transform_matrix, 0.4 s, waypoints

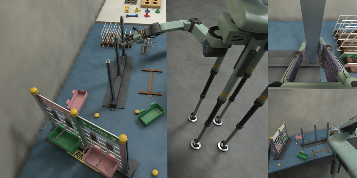R 800 -139 156, 87 0 -50, 1 -100 0, 26. Base. Camera 598 973 931, 8 -66 -75, -99 -12 0
matrix: 0.500 0.007 0.866 0.800 0.006 -1.000 0.005 -0.139 0.866 0.002 -0.500 0.156; gripper: 0.026
base: 0.000 0.000 0.000

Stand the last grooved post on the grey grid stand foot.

matrix: 0.502 0.007 0.865 0.800 0.003 -1.000 0.006 -0.139 0.865 0.000 -0.502 0.153; gripper: 0.037
